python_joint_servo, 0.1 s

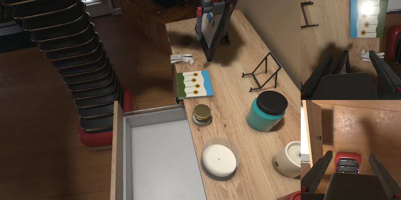R joints 2 37 -12 0 10 -37 24, 682 8 1127, 0 0 -100, 0 -100 0, 80. L joints 113 33 -27 1 8 -33 -57, 292 714 996, 0 0 -100, 0 -100 0, 80. Torso joints 719. Camera 871 506 1435, -59 -8 -80, 8 98 -16
right.servo_j([0.028, 0.654, -0.209, 0.007, 0.168, -0.651, 0.425])
right.gripper.move(0.080)
left.servo_j([1.968, 0.579, -0.478, 0.012, 0.138, -0.571, -0.998])
left.gripper.move(0.080)
torso.move(0.719)

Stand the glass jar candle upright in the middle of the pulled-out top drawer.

right.servo_j([0.025, 0.655, -0.207, 0.006, 0.167, -0.651, 0.423])
left.servo_j([1.963, 0.579, -0.475, 0.012, 0.137, -0.572, -0.999])
